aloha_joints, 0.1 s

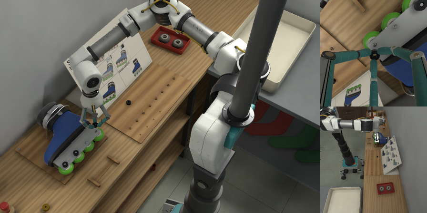R joints 96 18 -115 86 -83 67 -131, 504 17 123, 0 0 -100, 96 29 0, 16, tips 0 -12 199, 14 8 199, -13 8 199. Torso joints 442. Base. Camera -178 689 1487, 30 -52 -80, -84 -55 4
[1.668, 0.313, -2.009, 1.506, -1.454, 1.173, -2.283, 0.09, 0.000, -0.012, 0.199, 0.014, 0.008, 0.199, -0.013, 0.008, 0.199, 0.442, 0.000, 0.000, 0.000]

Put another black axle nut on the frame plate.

[1.634, 0.181, -1.981, 1.415, -1.449, 1.180, -2.618, 0.01, 0.000, -0.003, 0.196, -0.001, -0.001, 0.194, -0.001, 0.002, 0.194, 0.445, 0.000, 0.000, 0.000]
